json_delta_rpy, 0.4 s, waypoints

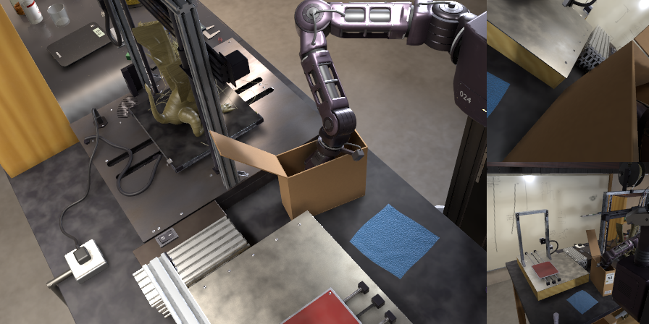R 440 -158 9, -26 4 -97, 95 -15 -26, 57, tips 13 4 104, 20 74 105, 5 75 105, -9 35 52, -18 33 47. Camera 945 518 1173, -25 -58 -77, -83 54 -14

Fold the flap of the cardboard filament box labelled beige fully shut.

{"arm": {"position": {"x": 0.2, "y": -0.2, "z": 11.9}, "grip": 0.72, "thumb": {"thumb_x": 0.1, "thumb_y": -0.2, "thumb_z": 0.0}, "index": {"index_x": -0.1, "index_y": -0.3, "index_z": -0.1}, "middle": {"middle_x": 0.0, "middle_y": 0.3, "middle_z": 0.0}, "ring": {"ring_x": 0.0, "ring_y": -0.4, "ring_z": 3.1}, "little": {"little_x": -0.2, "little_y": -0.1, "little_z": 1.8}}}
